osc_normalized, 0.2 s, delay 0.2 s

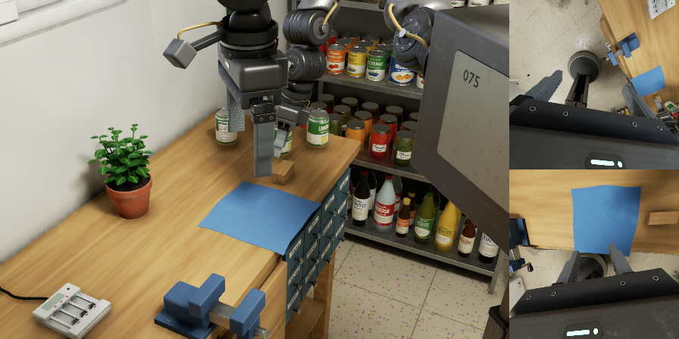R 243 -543 1094, 25 -4 -97, -50 -86 -9, 51. L 454 -56 1392, 0 0 -100, 0 -100 0, 110. Camera 619 530 1723, -24 -82 -52, -96 29 -1

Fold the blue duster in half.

[-0.090, 0.014, -0.157, 0.058, -0.216, -0.170, 0.35, 0.000, 0.000, 0.000, 0.000, 0.000, 0.000, -1.00]
